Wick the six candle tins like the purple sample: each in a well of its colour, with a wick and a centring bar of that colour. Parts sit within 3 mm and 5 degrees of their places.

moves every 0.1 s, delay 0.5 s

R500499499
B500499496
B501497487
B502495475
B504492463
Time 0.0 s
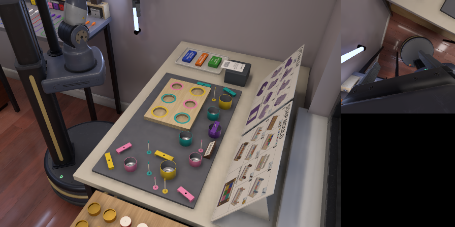C543 R451683655500600500528500404110e402587598

R500500499 B505490451
B505488442
B505486435
B505485429
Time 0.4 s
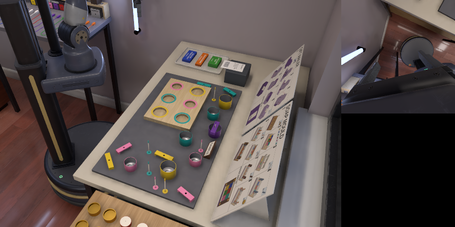C543 R455683651500600499524499403110e403587596

B506485426
B506484424
B506484425
B506485428
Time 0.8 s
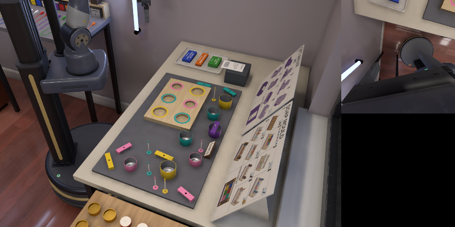C543 R470683631500600499507499400110e410587585

B505486434
B505488441
B504490452
B503492462
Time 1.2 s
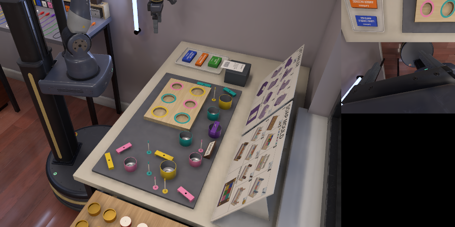C543 R483683605500600500487499401110e415587574

B502494474
B501498487
hold
hold
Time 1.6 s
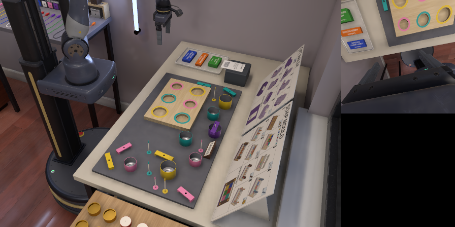C543 R491683578500600500468500405110e417587560

hold
hold
R505495496500500500466
R513492491
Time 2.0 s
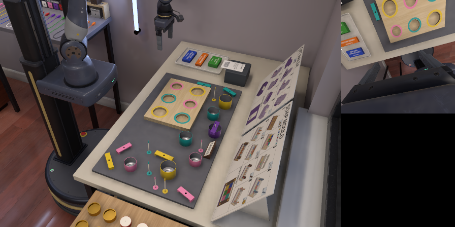C543 R492683569500600500462500407110e418587554

R524498484500500499500
R534508479
R539515477500500499500
R541519476
R540521476500500498500
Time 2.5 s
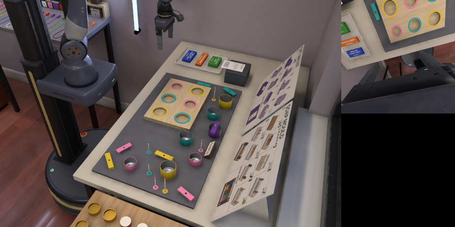C543 R493682568500600500462499407107e418587554

R539523475
R538523476499500499500
R539524476499500499500
R538525477499500498500
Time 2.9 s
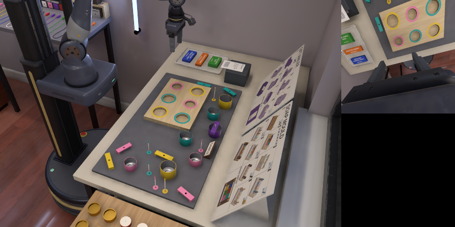C543 R509685559500600500462500407076e434593552

R538525477
R537525477
R537527477500500498500
R536528478
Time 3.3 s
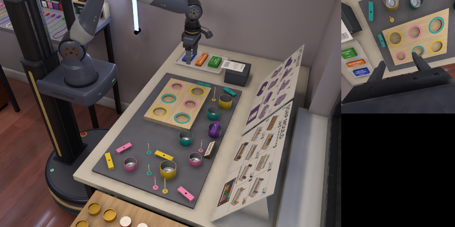C543 R527696549501600499462500407076e450604549

R535528479
R533530480499500499500
R528530483499500498500
R518525489
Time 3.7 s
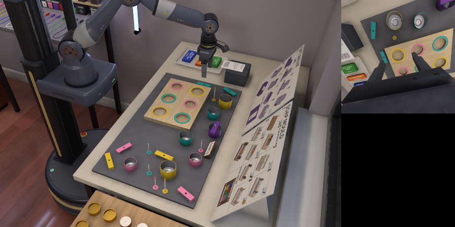C543 R542706540502600499462500407076e462616546

R509518494
R503509498
R500502499
hold
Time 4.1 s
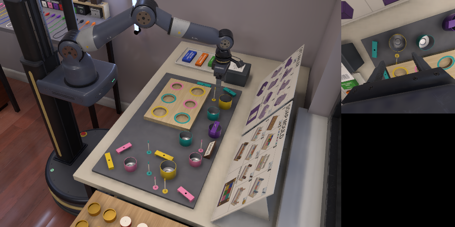C543 R558719531503600499462500407076e475636541

hold
R499499500
hold
R498498500
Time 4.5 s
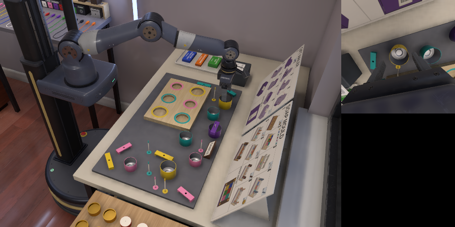C543 R563728528505600498462500407076e479647539

R498498499
hold
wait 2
R499502499
R498505499
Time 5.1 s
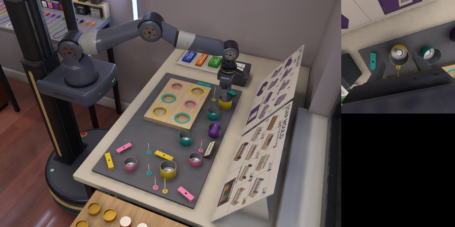C543 R563727528505600498462500407076e479647539

R498509498
R498511498
R499513498
R499514499
R499513499
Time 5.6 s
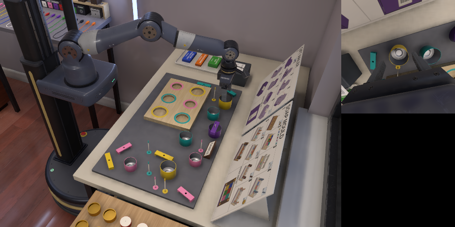C543 R563728528505600498462500407076e479647539

R499510500
R499507500
R499504500
R499501499
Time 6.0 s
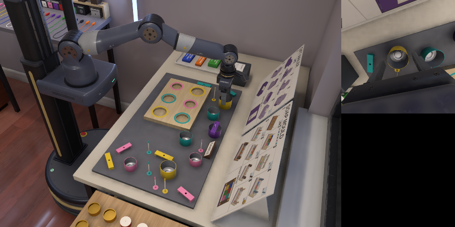C543 R563734527505600498462500407076e480650539

hold
R498499500500500500480
R499499500
hold
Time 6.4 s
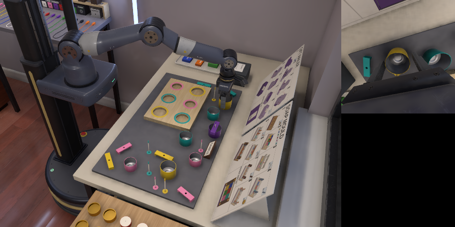C543 R563738527505600498462500407076e480652539

hold
hold
hold
hold
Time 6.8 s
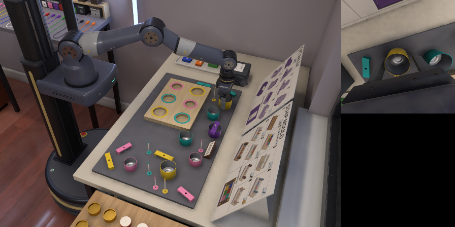C543 R563738527505600498462500407071e480652539

hold
R498487500
R498473500
R496460502
R492455504
R487457508
R482465512
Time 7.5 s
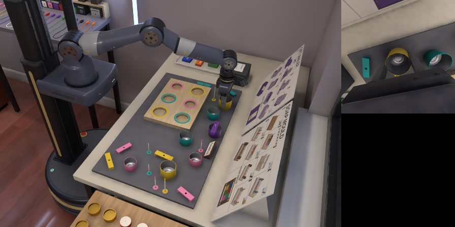C543 R563738527505600498462500407059e480653539

R477476516
R472485518
R467496522
R463505526
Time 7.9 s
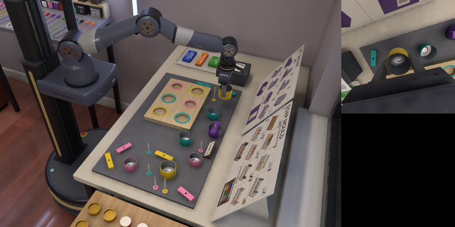C543 R560719529505600498462500407059e475638540

R462514526
R466520523
R473527518
R480531513
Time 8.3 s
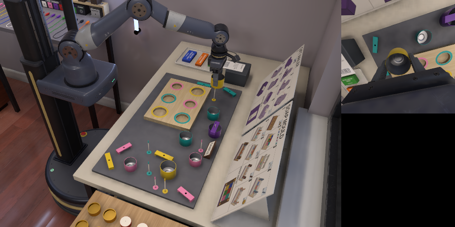C543 R548713537505600498462500407059e467622544

R489527506
R495519502
R498510501
R499503500
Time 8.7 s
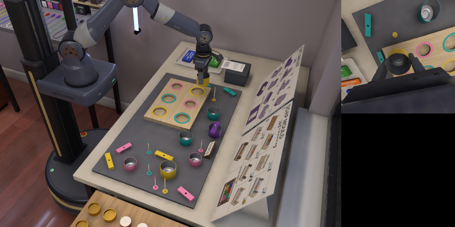C543 R535720547505600498462500407059e462615548

hold
hold
hold
hold
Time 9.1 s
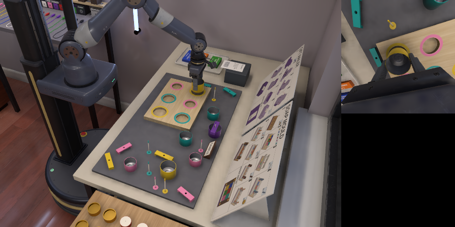C543 R531731549505600498462500407059e464618550

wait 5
R499500499
R500501499
R500503499
R499504500
R499504500
R499504500
R499504499
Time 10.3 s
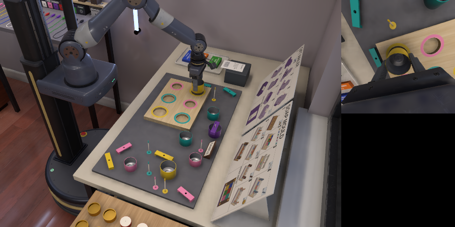C543 R531731549505600498462500407059e464618550

R499504499
R499504499
R499504500
R499503500
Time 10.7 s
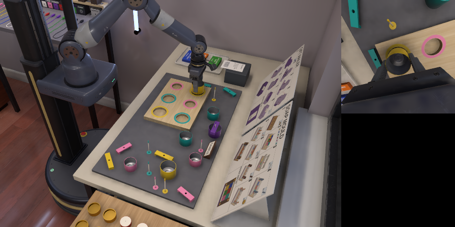C543 R532733549505600498462500407059e465619550

R499502500
hold
hold
hold
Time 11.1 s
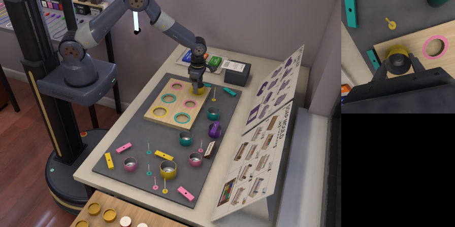C543 R532735549505600498462500407059e466620550

R498499499500500500513
hold
hold
R499499500
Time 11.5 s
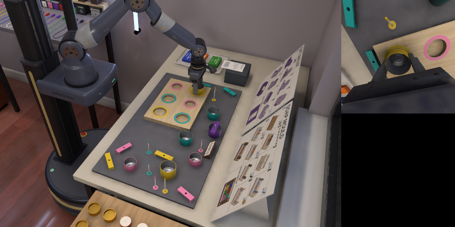C543 R532736549505600498462500407059e466621550

hold
hold
hold
R499487499
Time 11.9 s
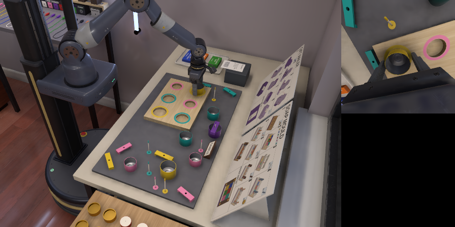C543 R532736549505600498462500407072e466621550

R499474499
R501467495
R503470488500500500497
R508477474501500501500
R512484462
R515492455501500502500
R515498453
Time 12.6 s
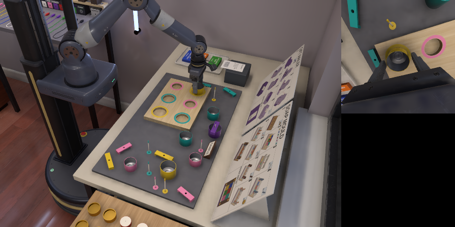C543 R532729549505600498462500407072e463616550

R515503453500500501500
R515506453500500501500
R514513457500500501500
R512517463500500501500
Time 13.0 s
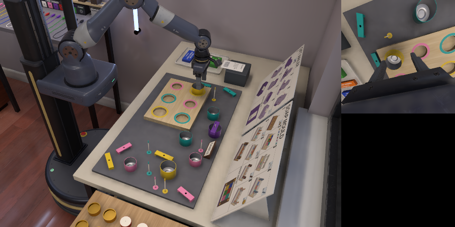C543 R535721539504600499462500407069e462616545

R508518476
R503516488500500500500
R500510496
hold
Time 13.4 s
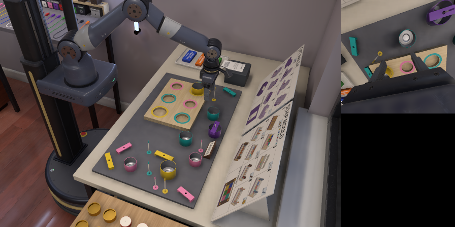C543 R543722519501600500463500407069e468625534

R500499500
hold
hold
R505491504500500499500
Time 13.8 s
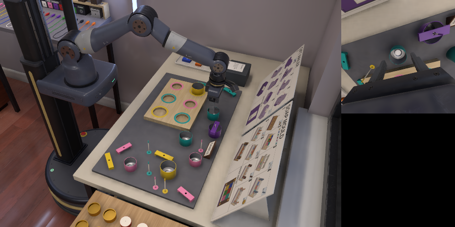C543 R547730508500600500463500407069e472636528

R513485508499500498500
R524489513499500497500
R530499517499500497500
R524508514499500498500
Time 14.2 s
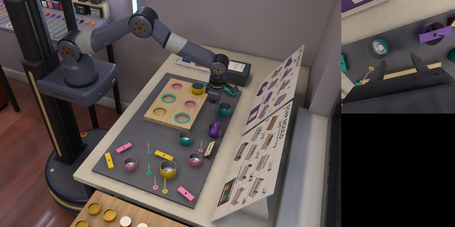C543 R547731507500600500463500407069e473637528

R513511508
R505507503500500499500
R501502500500500499500
R499499499
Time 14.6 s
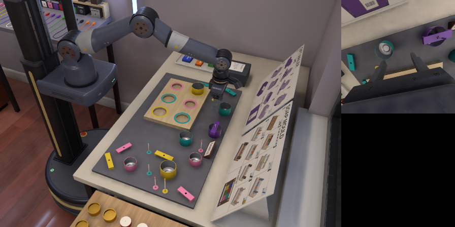C543 R553727510502600499463500407069e474639530

hold
R499500500
R500506501
R501513502
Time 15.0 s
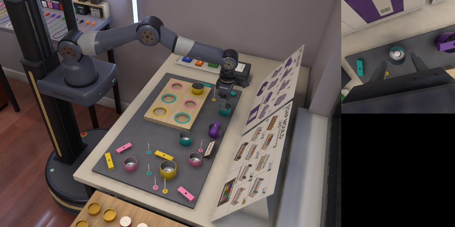C543 R560730515504600498462500407069e478648532

R501515501
R500513500
R499510500
R498507500
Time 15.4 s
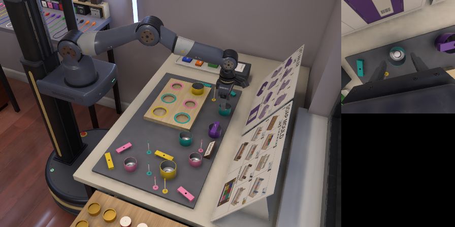C543 R560731515505600498462500407069e478649532

hold
hold
hold
R499499500500500500480
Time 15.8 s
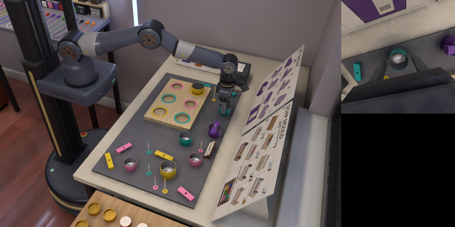C543 R561737515504600498462500407069e479652533

hold
hold
R499499499
hold
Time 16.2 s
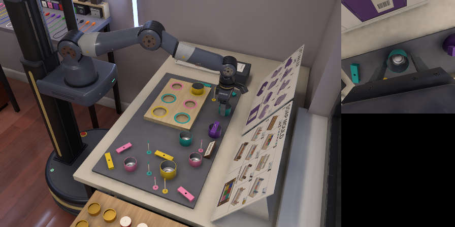C543 R561739516505600498462500407069e479653533

hold
R499499500
hold
hold
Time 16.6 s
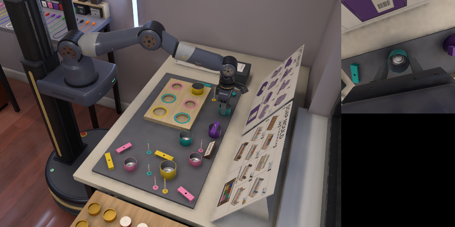C543 R561739516504600498462500407053e479653533

R497488500
R494478501
R483474505
R470478509
R459481513
R451486515
R448490516
R448493516
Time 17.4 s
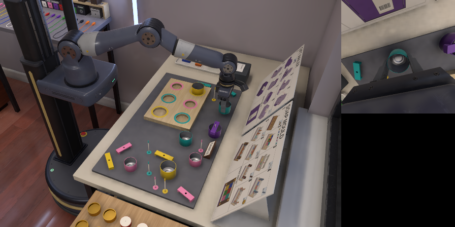C543 R560734516505600498462500407053e478649533

R448496516
R447497516
R447499516
R448501516
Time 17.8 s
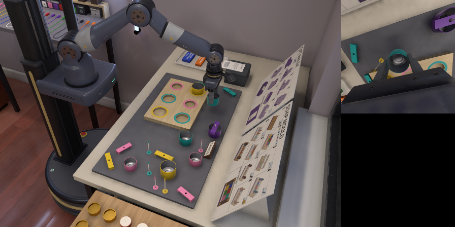C543 R541726522505600498462500407053e465621537

R450506515
R455510513
R469514509
R483515505
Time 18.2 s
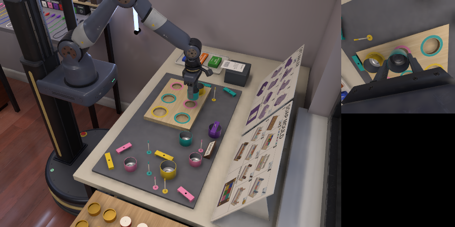C543 R519724528505600498463500407053e453607540

R493510502
hold
hold
hold
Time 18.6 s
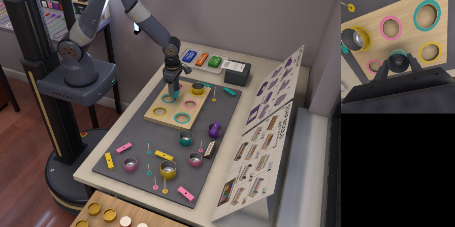C543 R499728534505600498463500407053e446601542

hold
hold
hold
hold
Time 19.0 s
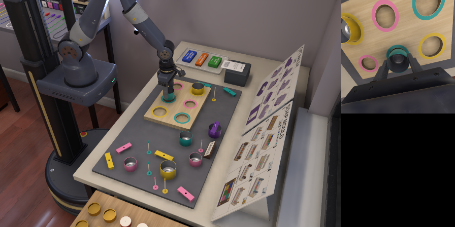C543 R496731535505600498463500407053e447602543

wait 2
R499501500
R499503501
R499504501
R499504500
R499504499
R499504499
R499505500
R499505500
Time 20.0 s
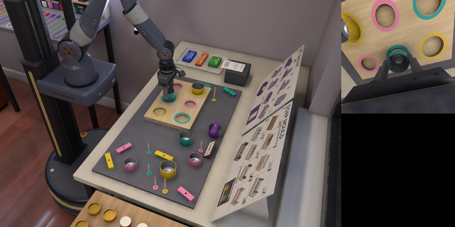C543 R496732536504600498463500407053e448603543

R499504500
R500503499
R500503499
R499502500
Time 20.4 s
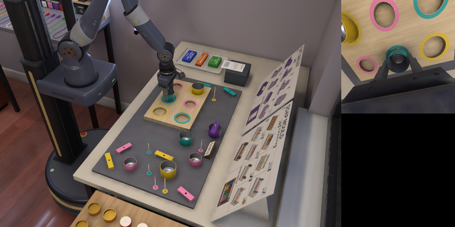C543 R496734536504600498463500407053e449604542

R499500500
hold
hold
R499499500500500499513
